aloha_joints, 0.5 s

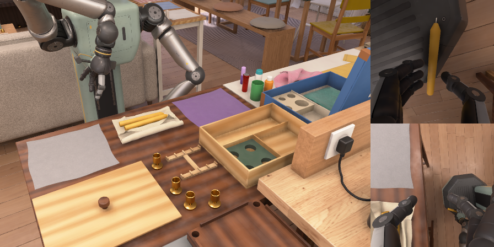R joints 140 22 -115 131 -80 37 8, 369 -181 904, -2 -35 -94, -100 6 0, 56, tips 0 -38 145, 23 102 129, 0 36 146, -23 102 129. L joints 38 27 -123 93 -28 -47 28, 169 131 312, 0 0 -100, 41 91 0, 32, tips 0 26 145, 23 -24 146, 0 -24 146, -23 -24 146. Torso joints 537. Base. Camera 1503 -515 1505, -70 46 -55, 55 83 0
[0.671, 0.473, -2.145, 1.625, -0.493, -0.820, 0.492, 0.25, 0.000, 0.026, 0.145, 0.023, -0.024, 0.146, 0.000, -0.024, 0.146, -0.023, -0.024, 0.146, 2.450, 0.380, -2.005, 2.282, -1.393, 0.652, 0.139, 0.45, 0.000, -0.038, 0.145, 0.023, 0.102, 0.129, 0.000, 0.036, 0.146, -0.023, 0.102, 0.129, 0.537, 0.000, 0.000, 0.000]

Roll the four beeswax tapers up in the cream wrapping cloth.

[0.657, 0.455, -2.152, 1.583, -0.466, -0.805, 0.474, 0.26, 0.000, 0.025, 0.144, 0.023, -0.024, 0.147, 0.000, -0.024, 0.146, -0.023, -0.024, 0.147, 2.449, 0.380, -2.005, 2.282, -1.393, 0.652, 0.139, 0.45, 0.000, -0.038, 0.145, 0.023, 0.102, 0.129, 0.000, 0.037, 0.146, -0.023, 0.103, 0.129, 0.537, 0.000, 0.000, 0.000]
